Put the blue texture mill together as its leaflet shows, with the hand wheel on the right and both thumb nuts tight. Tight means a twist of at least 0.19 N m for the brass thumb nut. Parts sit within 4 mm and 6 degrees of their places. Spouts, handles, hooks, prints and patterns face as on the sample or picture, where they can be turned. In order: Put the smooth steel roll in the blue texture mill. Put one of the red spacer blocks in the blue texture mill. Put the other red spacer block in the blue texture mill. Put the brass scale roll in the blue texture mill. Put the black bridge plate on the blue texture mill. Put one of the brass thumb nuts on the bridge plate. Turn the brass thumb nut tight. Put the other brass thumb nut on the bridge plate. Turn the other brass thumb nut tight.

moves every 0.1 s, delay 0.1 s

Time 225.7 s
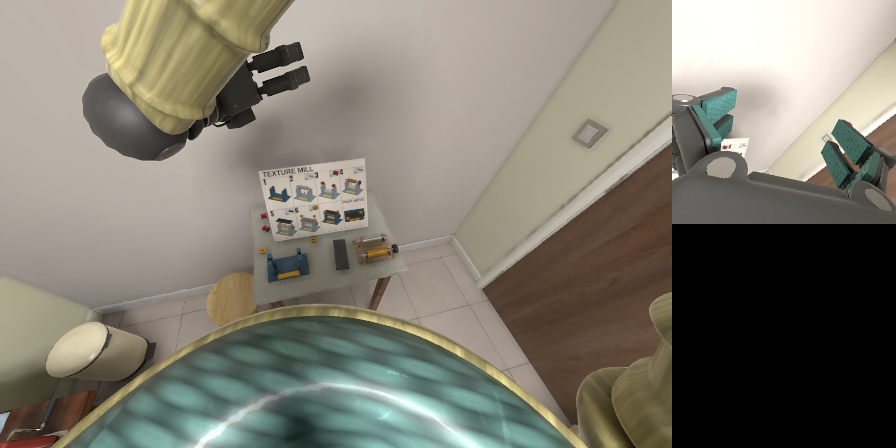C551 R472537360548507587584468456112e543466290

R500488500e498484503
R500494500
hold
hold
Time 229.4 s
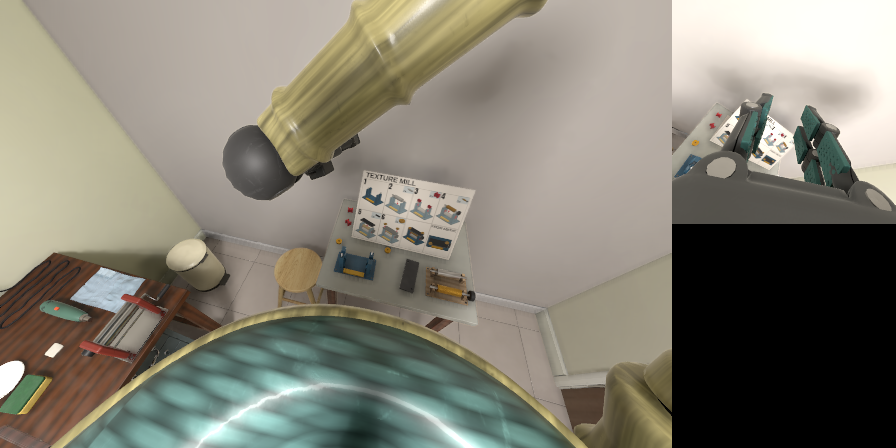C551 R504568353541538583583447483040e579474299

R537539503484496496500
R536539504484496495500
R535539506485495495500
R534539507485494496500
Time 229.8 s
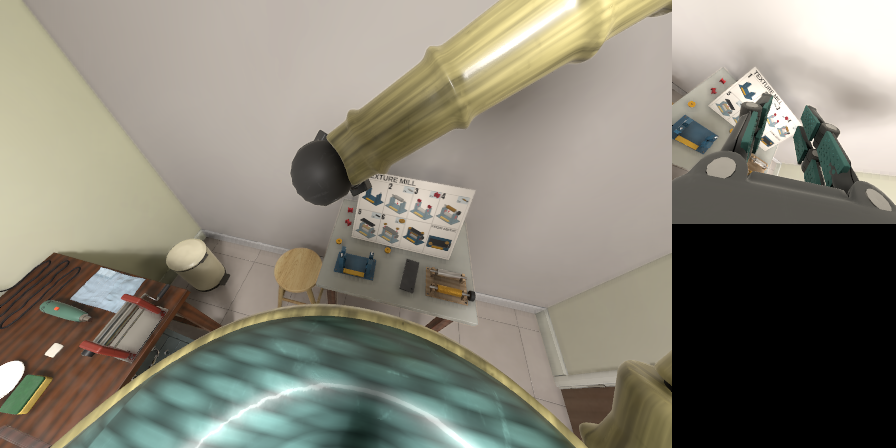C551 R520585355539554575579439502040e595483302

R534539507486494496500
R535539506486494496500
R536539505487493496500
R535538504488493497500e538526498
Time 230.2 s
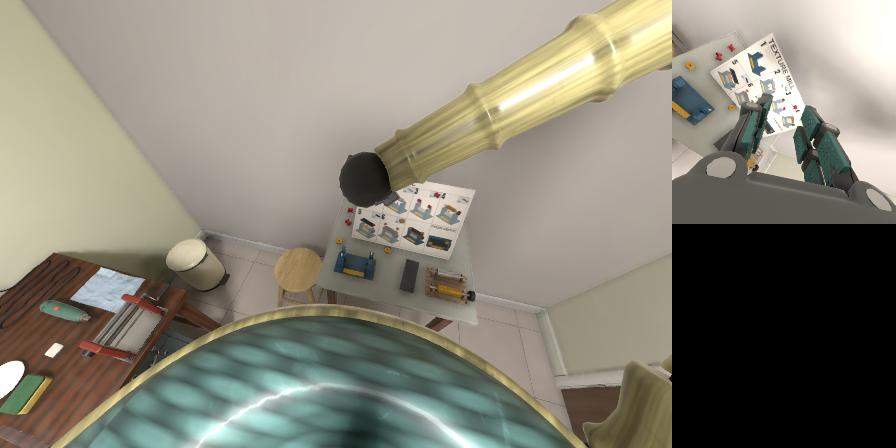C551 R535602358536566566574437523040e611493303

R535538503488493497500e537526497
R536539501488492497500e535524495
R536539499489491498500e534522491
R536538496490491498500e534522489
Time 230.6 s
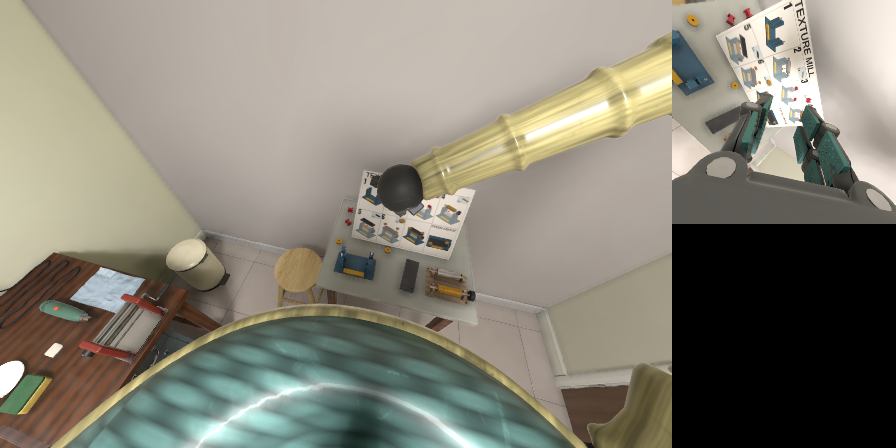C551 R551620359532576557567440542040e627504301

R536537494491491498500e533522487
R536537491492491499500e533521484
R536537489492490499500e532521482
R536536487493490499500
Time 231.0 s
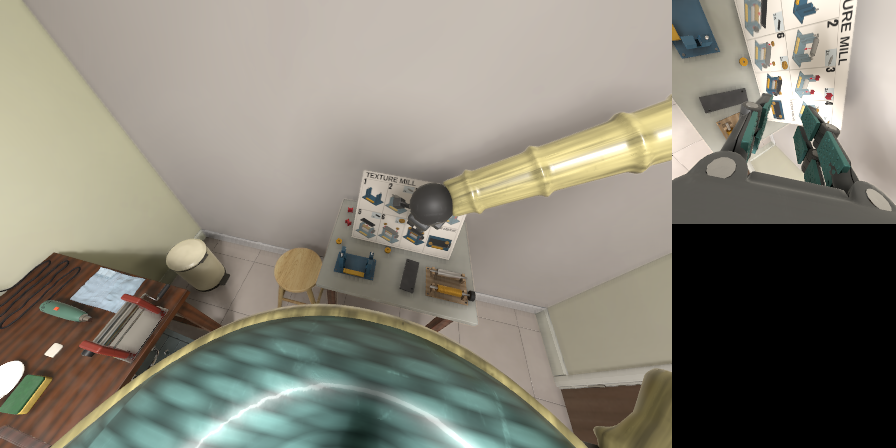C551 R567636356526582551559445559040e641513294

R535536485493490499500
R534535483493490499500
R534534482494490499500
R534534481495490499500
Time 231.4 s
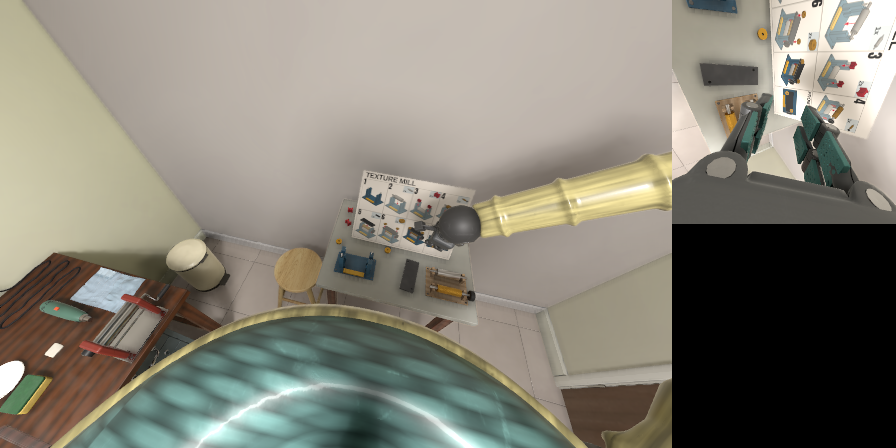C551 R583652350520587545547451573040e653521285

R534535480495489499500
R534535481494489499500
R534536483494490499500
R533537486494490500500e513515486
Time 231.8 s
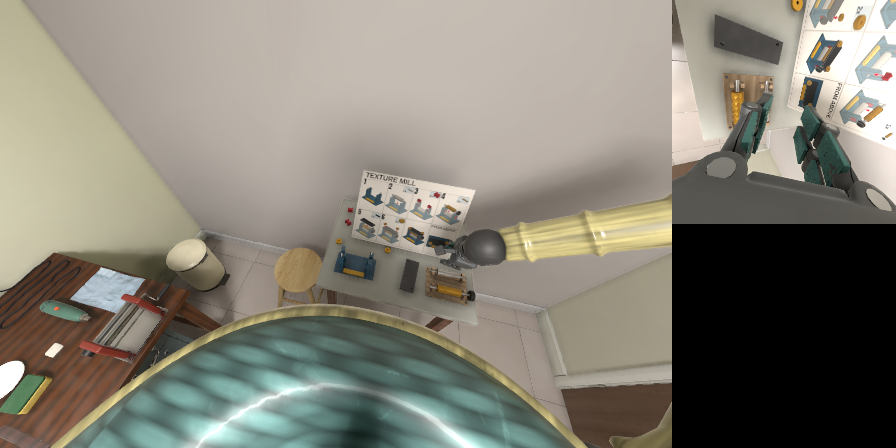C551 R598668342514590541534456583040e661528276

R531537489495491500500
R523533495496494500500
R514528501498497500500
R506522505499499500500
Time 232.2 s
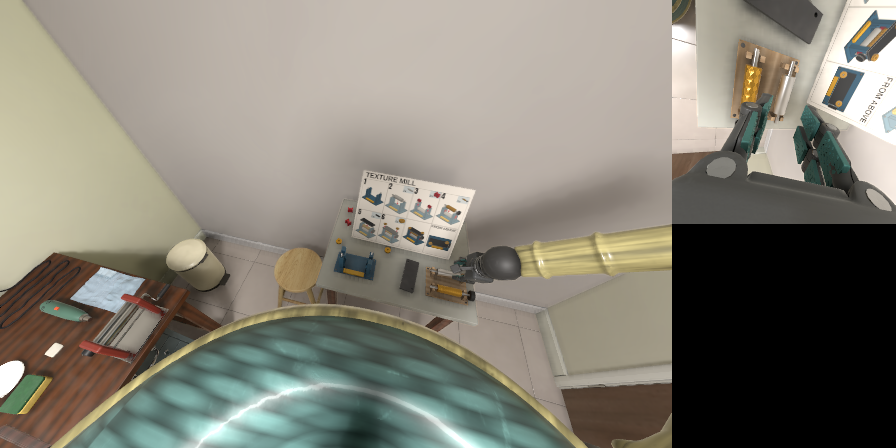C551 R610683338510593537524462589040e664535275

R501516506
R500508503
R500503501
hold
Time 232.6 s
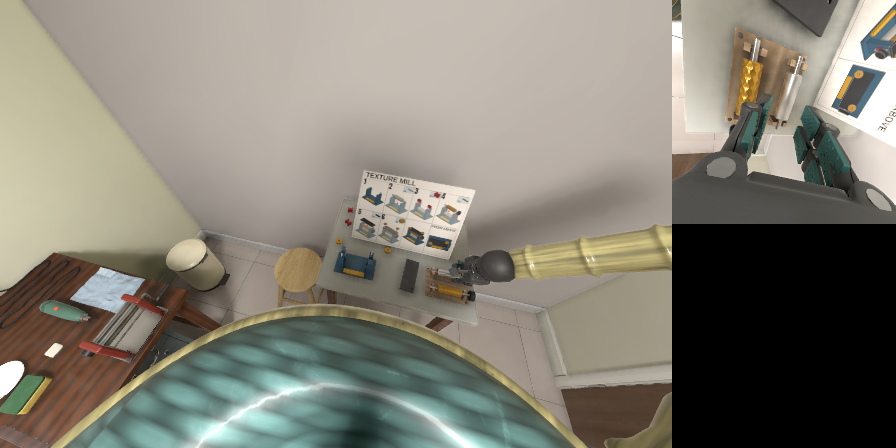C551 R611689340509593536524463590040e664539277

hold
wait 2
R499499500
R498499500
hold
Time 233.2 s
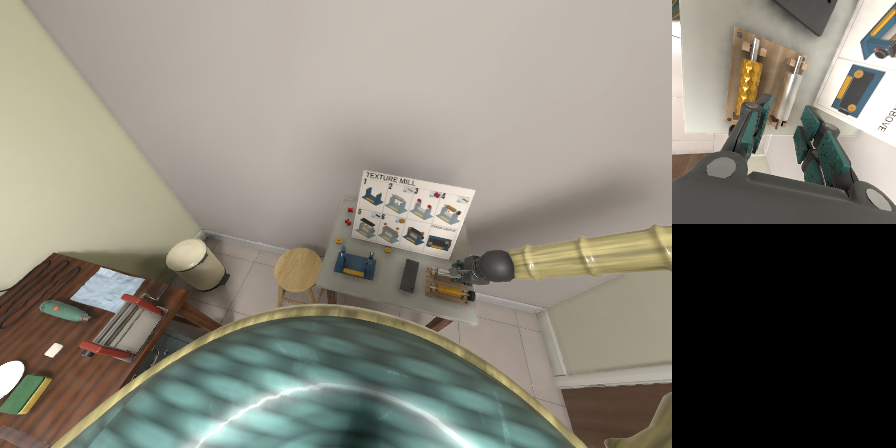C551 R611689340509593536524463590040e664539278

hold
hold
R498504503
R497509506
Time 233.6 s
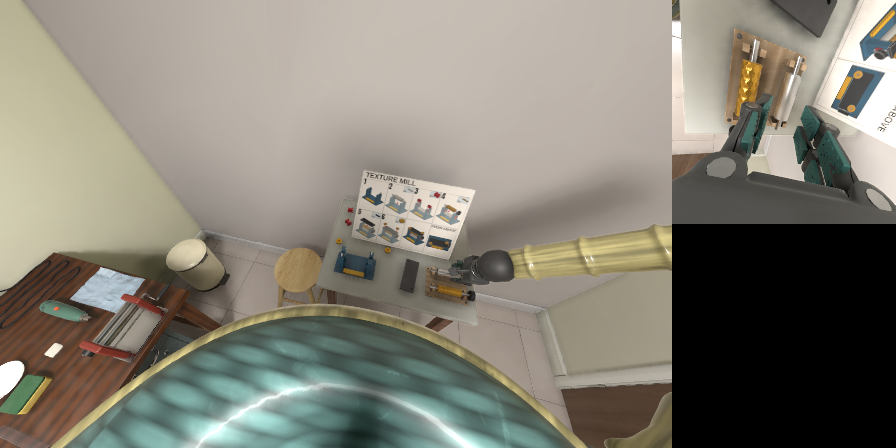C551 R610690341509593536524462590040e664540279

R496518510
R497524513
R498524512
R501520509
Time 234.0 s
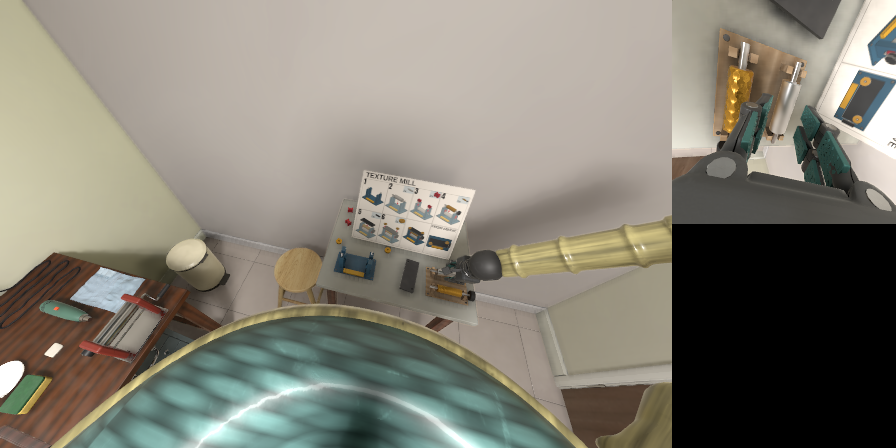C551 R609699345509593536524463590040e662547286

R501517506
R501515505
R501513506
R501511505
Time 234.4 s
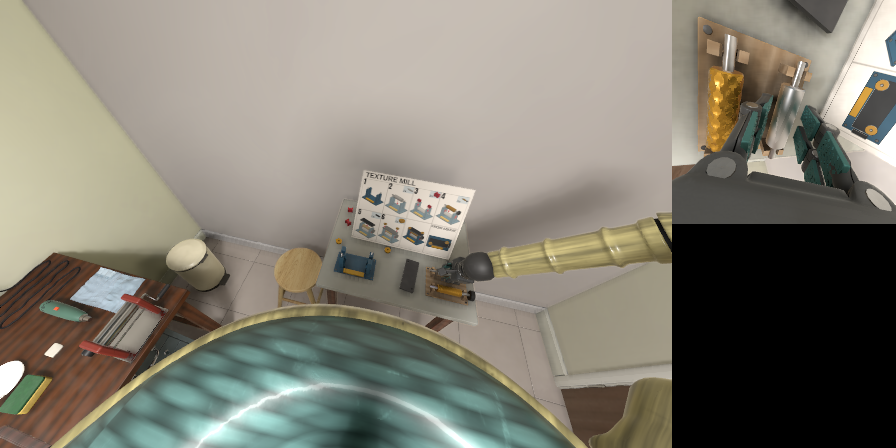C551 R610706348509593536524463590040e661553290

hold
R500501500
hold
R499500499500499500480
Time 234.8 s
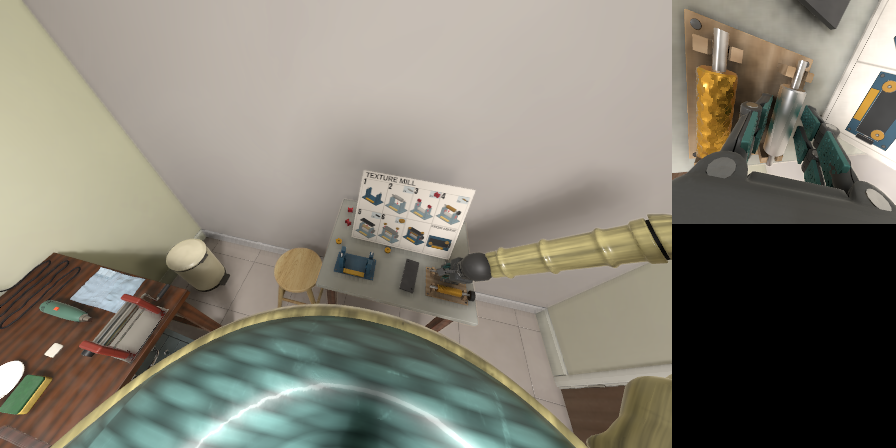C551 R610708349509593536524463590040e661554290

hold
hold
hold
hold
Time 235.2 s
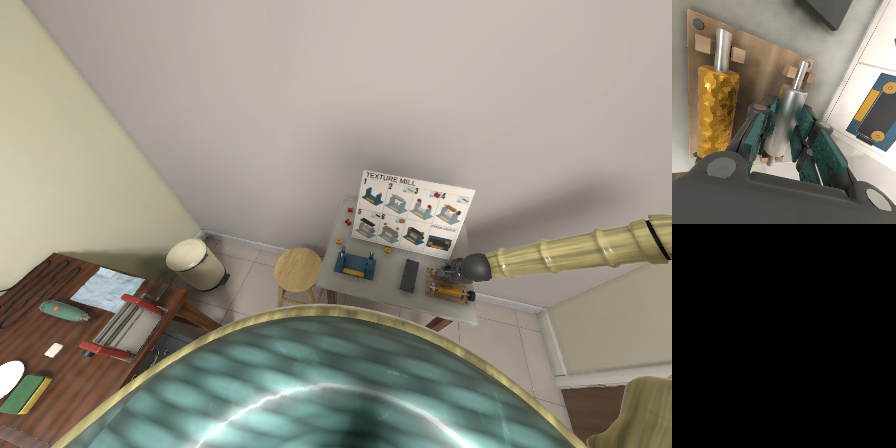C551 R610708349509593536523463590028e661554290

hold
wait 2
R499493500
R499485500
R498475500
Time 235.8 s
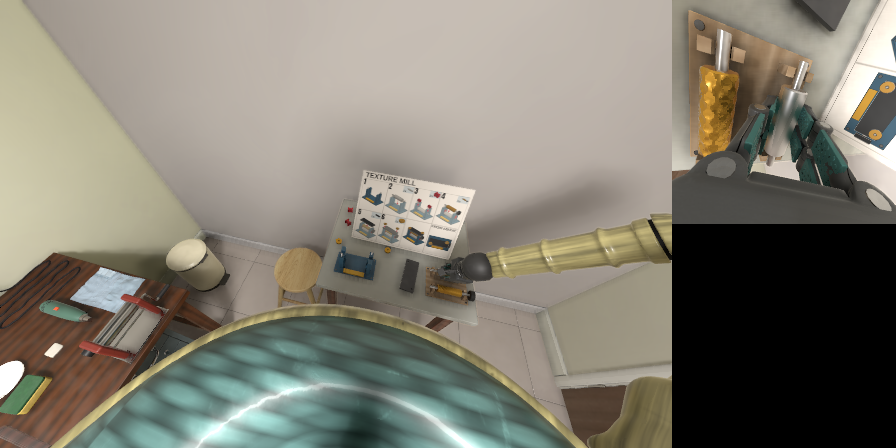C551 R610705349509593536523463590028e661552289

R494467501e498473493
R483462502501500499500
R471462504
R461467506502500499500
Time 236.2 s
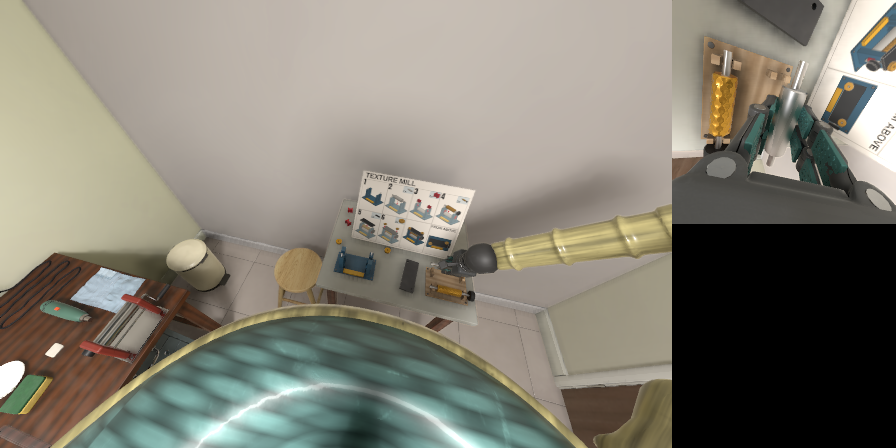C551 R603690350509592537523461589028e659541289

R454473507
R451478507502500499500
R450482507503500500500
R449486507503500500500
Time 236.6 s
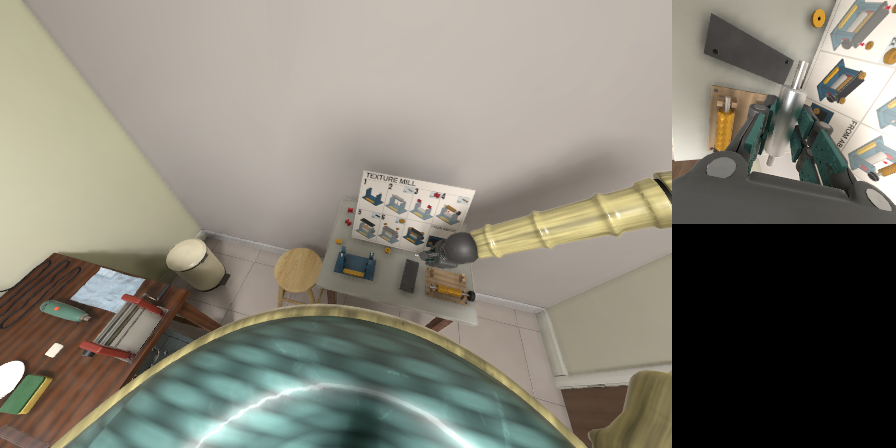C551 R583680352511591540523458588028e650537299

R448488507
R448491508502500499500e469505534
R448493508503500499500e467508534
R448495507e463508534
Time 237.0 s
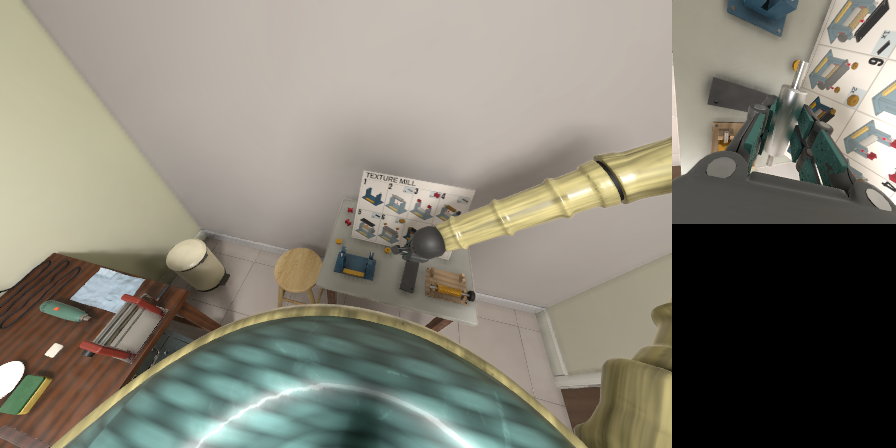C551 R560676356512589543522455587028e636538314

R448497507502499500500
R447500507503499500500
R447501508503500499500
R448505507502500499500
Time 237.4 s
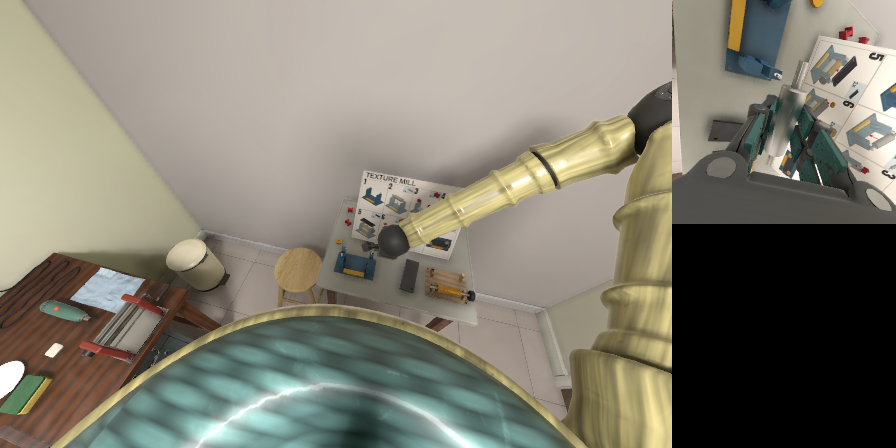C551 R537676359512588546522452585028e617542329

R450510507502500500500
R459516505502500500500
R469520504
R483520502501499500500
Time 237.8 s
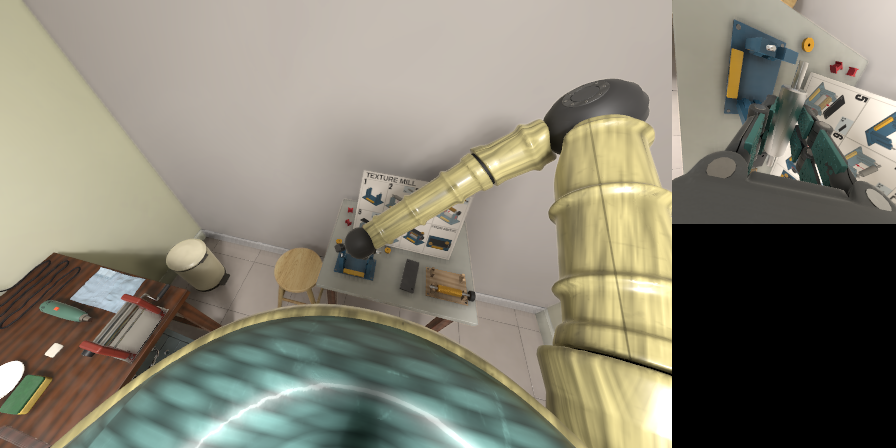C551 R519683361513587548522450584028e600550340

R494517500
R500509500
R501503499
hold
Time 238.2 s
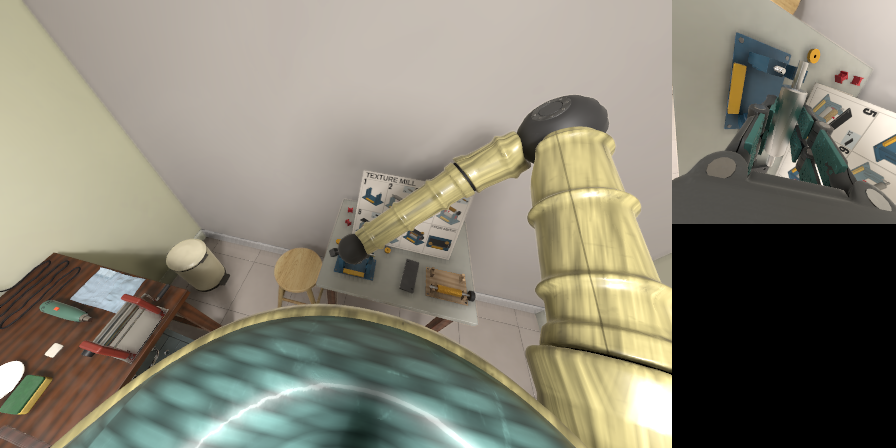C551 R517688362513587548521450584028e597555342

hold
hold
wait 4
R500503499
R500506499
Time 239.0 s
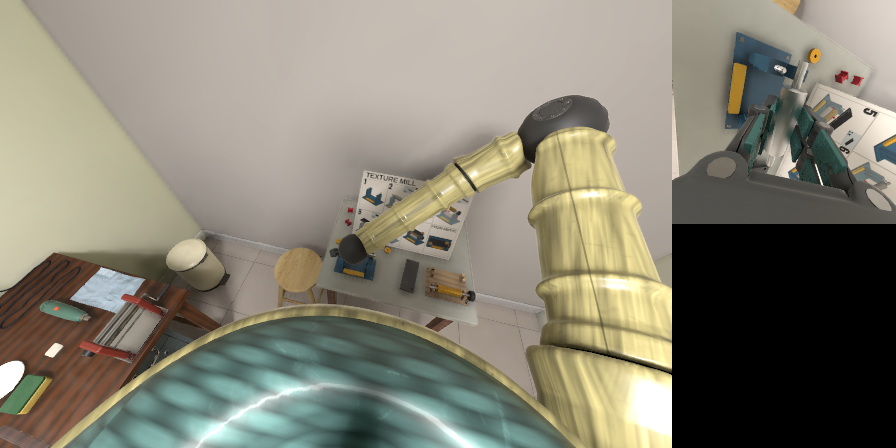C551 R517688362513587548521450584028e598555342

R500509500
R500510500500501501500
R500512499
R500514500
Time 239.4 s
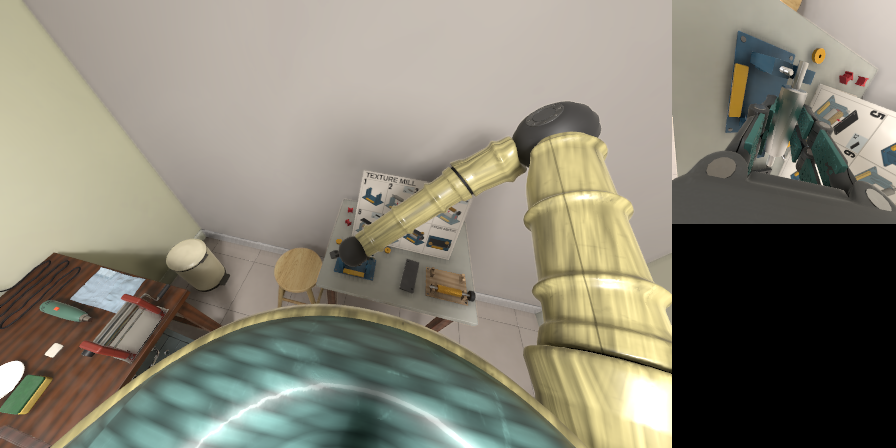C551 R518693362512587548522450584028e598560342

R500517500
R500519500
R500518500
R500515500
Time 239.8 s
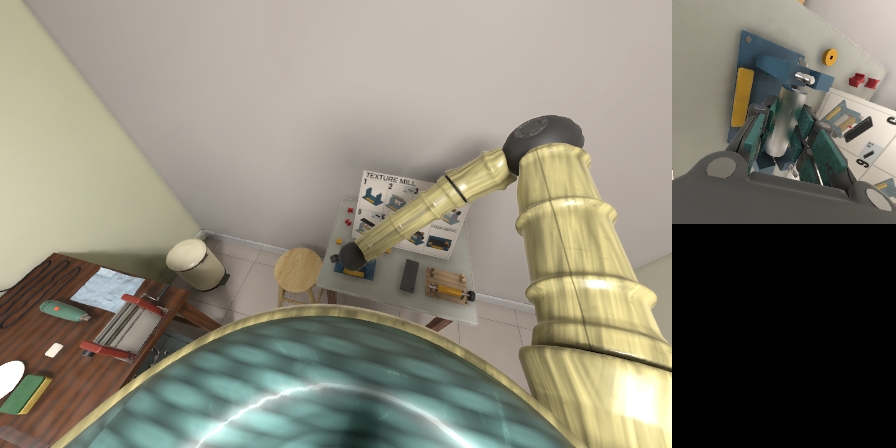C551 R518700362512587548522450584028e596566344

R500511499
R500507500
R500504500
hold
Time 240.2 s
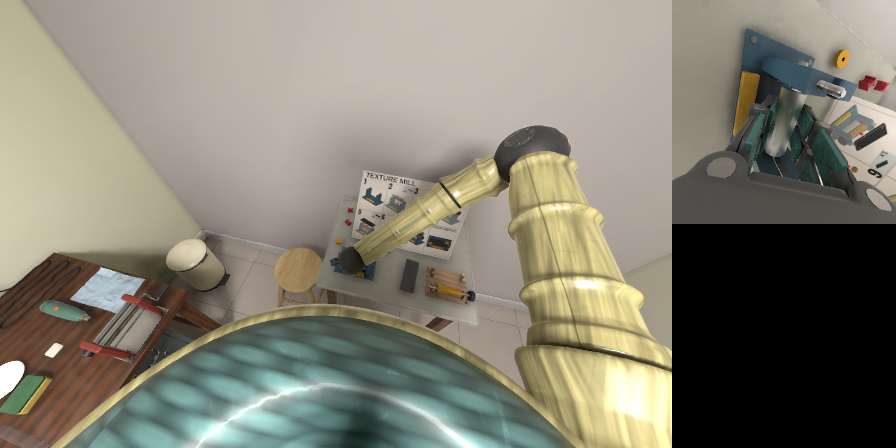C551 R518705362512587548522450584028e596570344

hold
hold
R500500499500500500510
hold
hold
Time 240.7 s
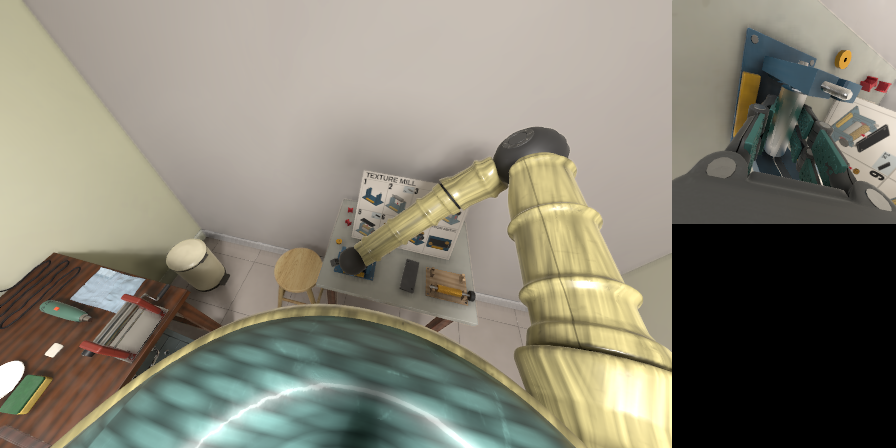C551 R518705362512587548522450584036e596570344

R500499500
hold
hold
hold
R499494497e502498499
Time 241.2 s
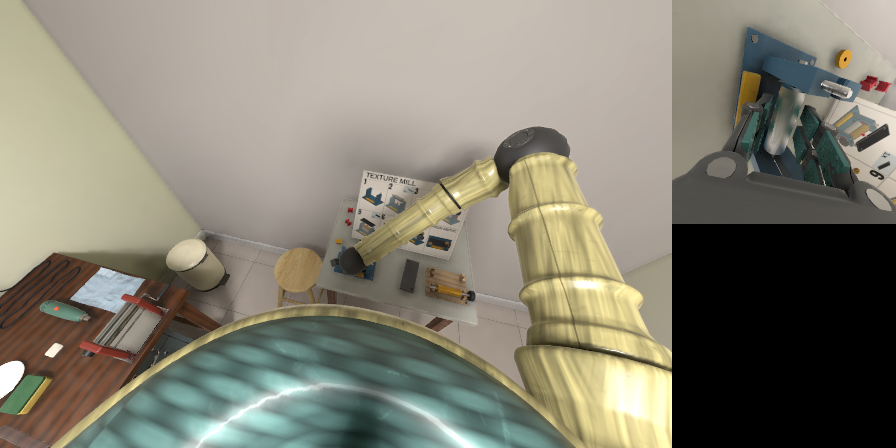C551 R518705362512587548522450584038e596570344

R498488494e505495498
R499485494e504491498
R500484497e500485499
R501482509498498499500e501477498
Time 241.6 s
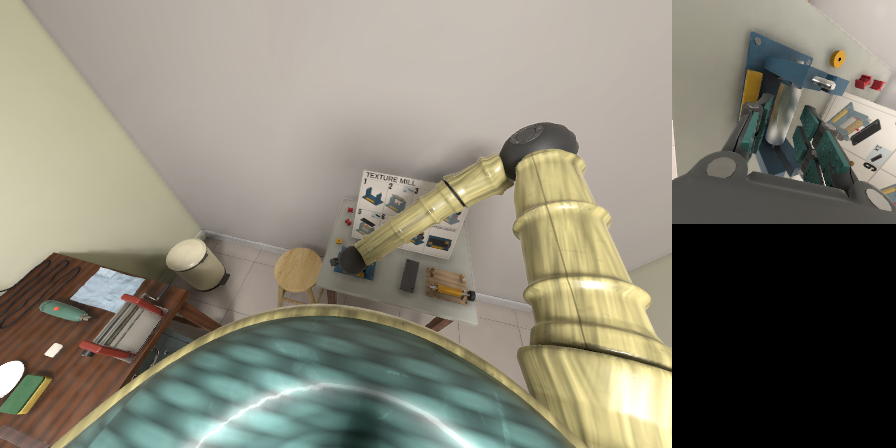C551 R517699360512587548522450584038e597566343

R503481522496497499500e502472496
R506479535495496498500e501468495
R505479543494495497500e497469496
R497483548492495497500e489473499
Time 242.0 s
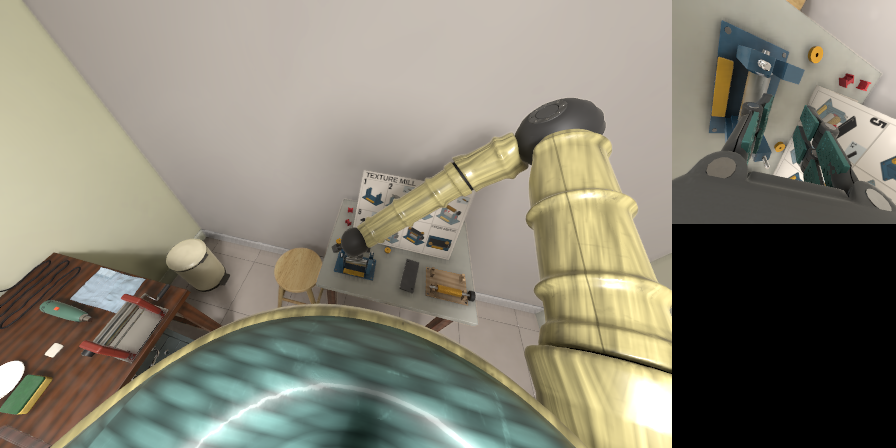C551 R519691373512590543515456588038e597553342

R489489549492495497503e477484504
R481494548492494496500e469494508
R475499546492494496500
R475503545492495495500
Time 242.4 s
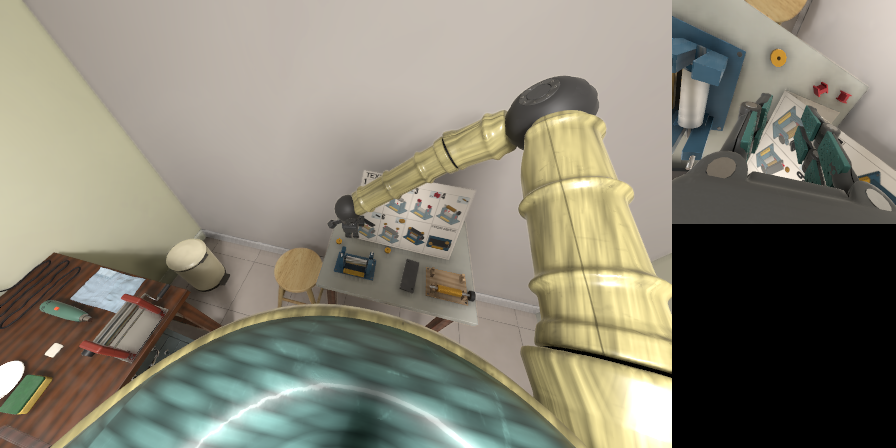C551 R512688394514594532506467594041e585549345

R479505546492495495500
R486506548491495494500
R493507550491496493500
R501509550491496492500
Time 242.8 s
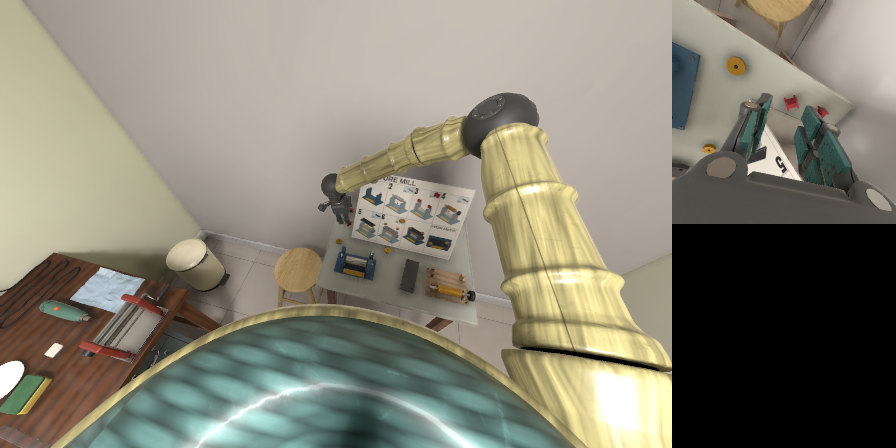C551 R506690415521596519497481598041e571560349

R506510549491496492500
R509510546491497492500
R511510541492497493500
R510511529495498495500
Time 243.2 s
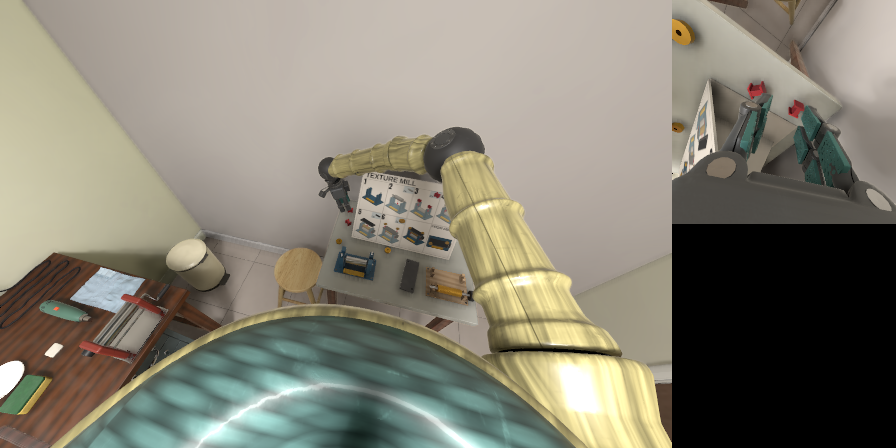C551 R509695435530595506491497600041e558578351

R509511517497499496500
R508512508
R506513503
R504510500
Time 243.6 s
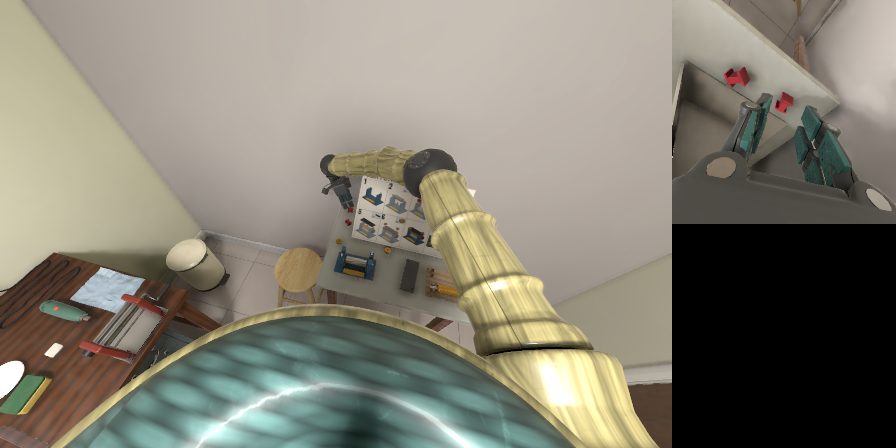C551 R512700440533594503490500600041e553587351

hold
hold
hold
hold
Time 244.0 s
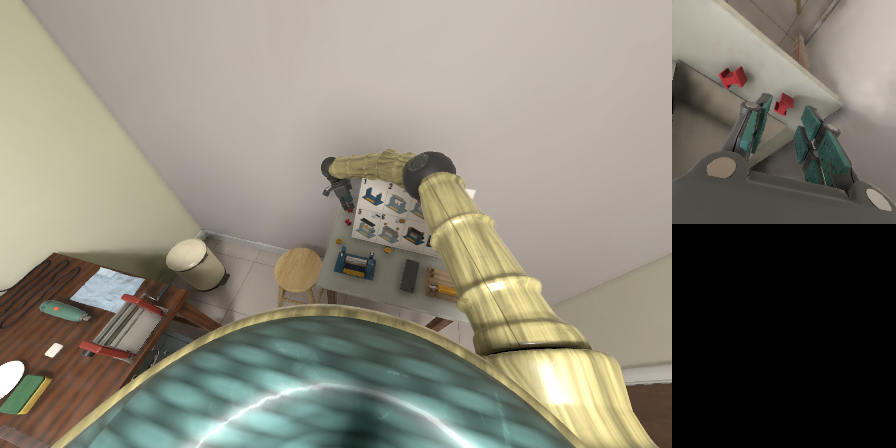C551 R513701440534594503490500600041e553588351

R500500500
R500501500
R501504499
R502508499
R504513499
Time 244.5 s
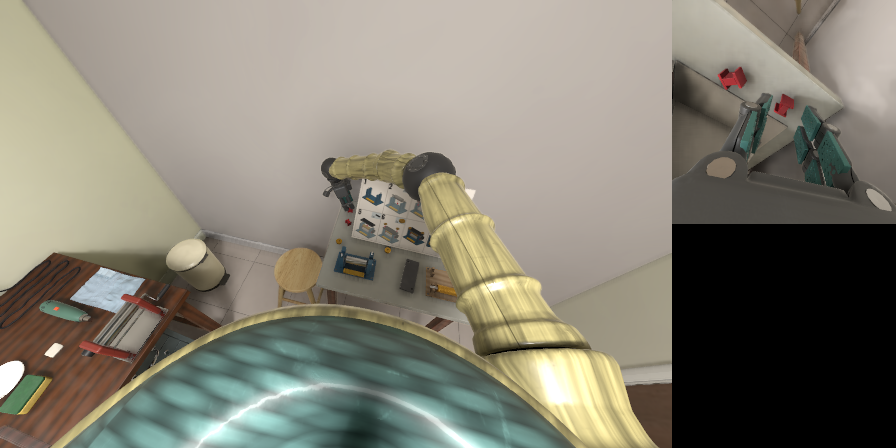C551 R513703439534594503490500600041e553589351

R505517499
R505515500
R503510500
R502505500
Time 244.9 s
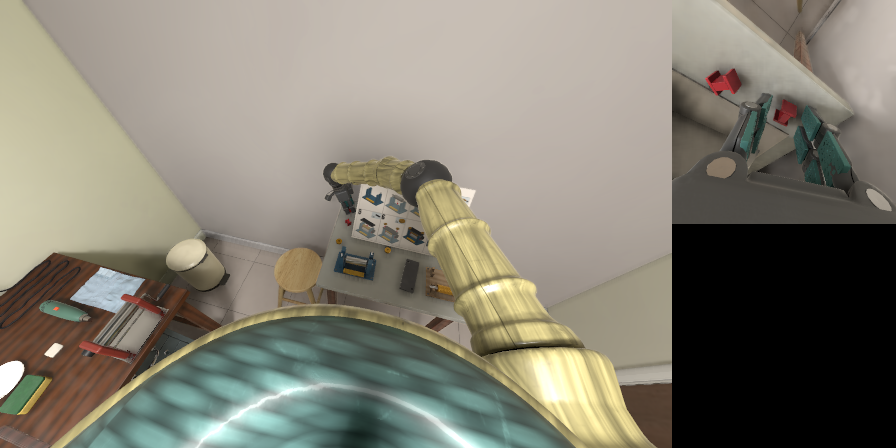C551 R515709439534594503490500600041e552594350

hold
hold
R500500500500500500476
hold
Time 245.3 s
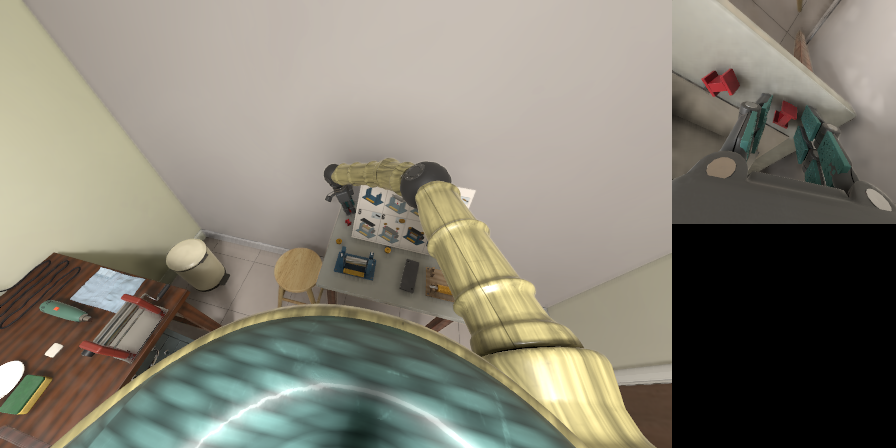C551 R515710439534594503490500600038e552594350

hold
hold
hold
R499499500500500499491
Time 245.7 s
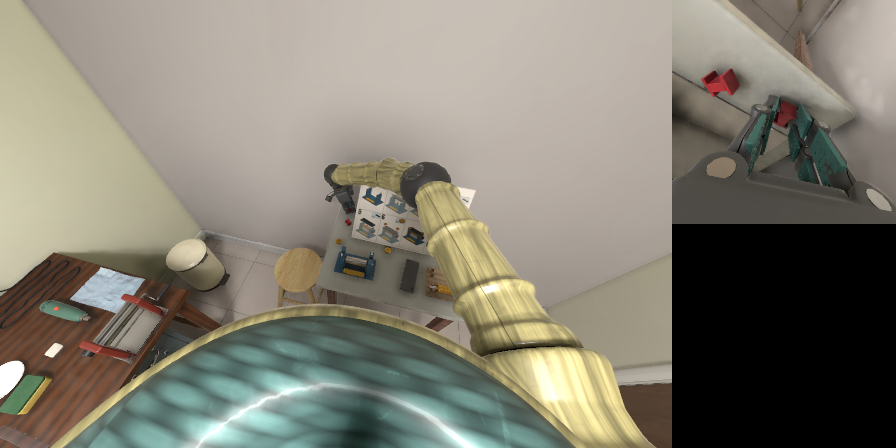C551 R515710439534594503490500600025e552594350

hold
R500500500500500500500
hold
R500499499
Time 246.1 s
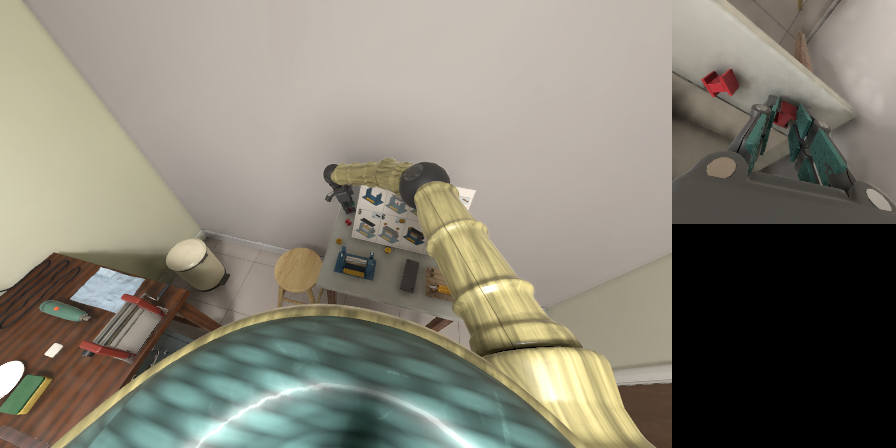C551 R515710439534594503490500600025e552594350

R500493499
R499486499
R496483493501500501500
R492482485502499503500
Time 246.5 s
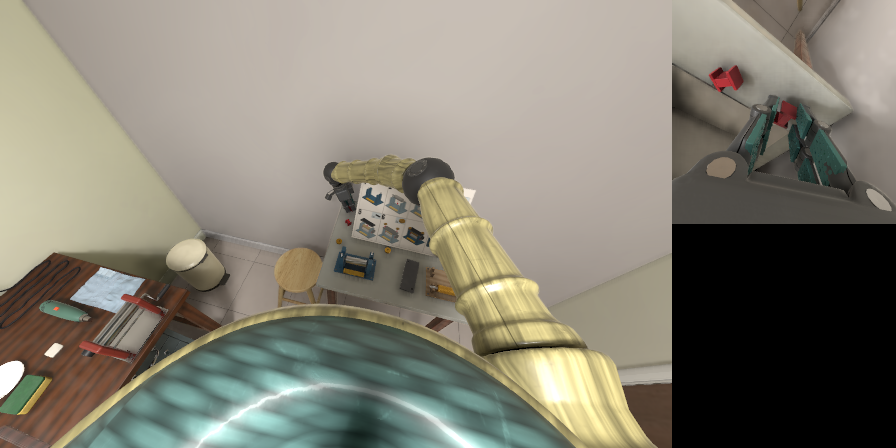C551 R515705438534594504490499600025e555589351

R487480474504499506500
R484479464505499508500
R483479459505499509500
R484480458504499509500
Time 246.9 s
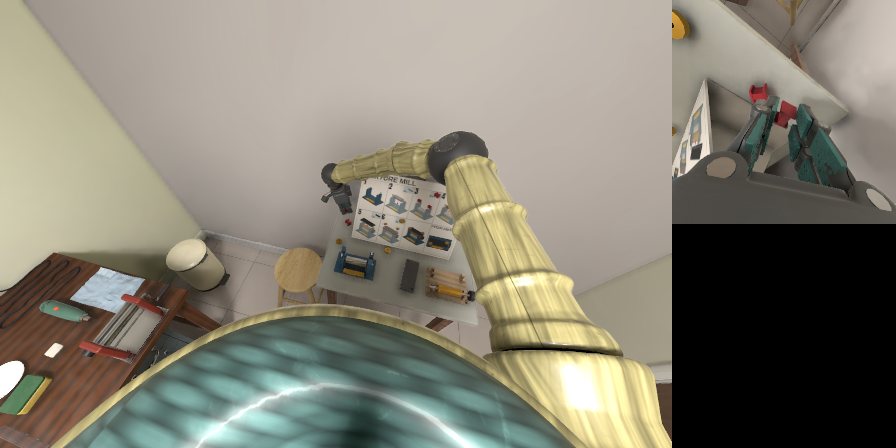C551 R508696424524596513488490599025e567571351

R489482456503499508500
R496483453502499506500
R511486456500499504500e528469491
R527491461
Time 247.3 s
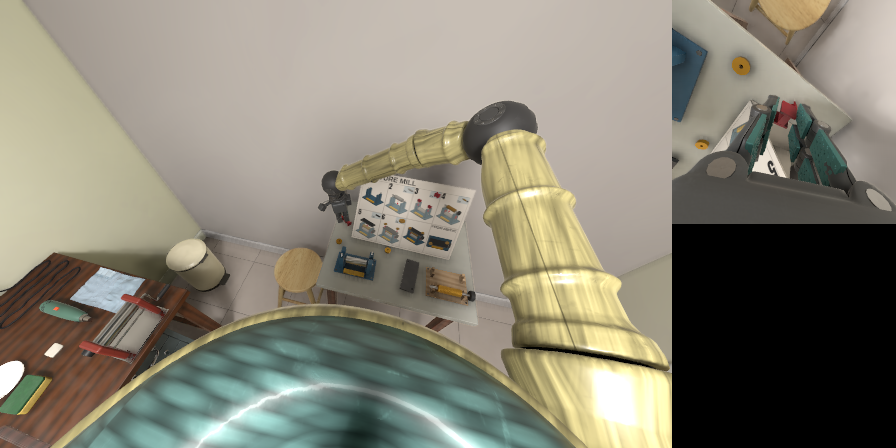C551 R507689405515597518488484598025e579556347

R539497468497501499500
R546501472496502497500
R549504474495502496500
R549505473496503495500
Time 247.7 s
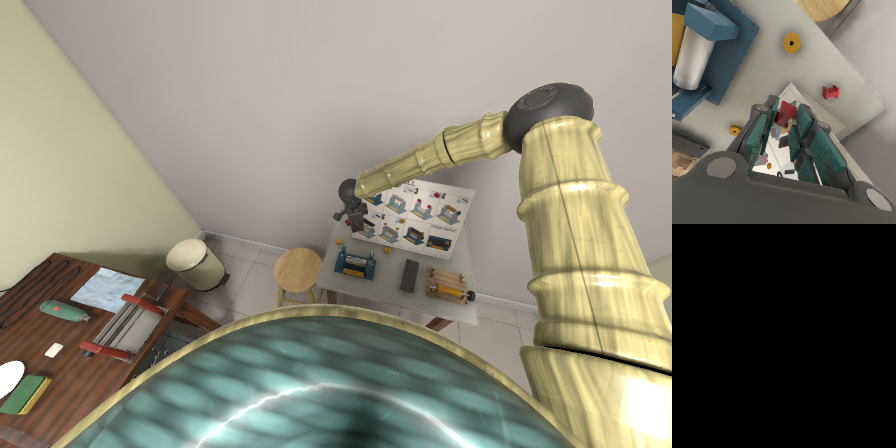C551 R525689392518598513489488599025e593550342

R546508469496503494500
R541511465496503494500
R534514460496503494500
R528516456496504494500
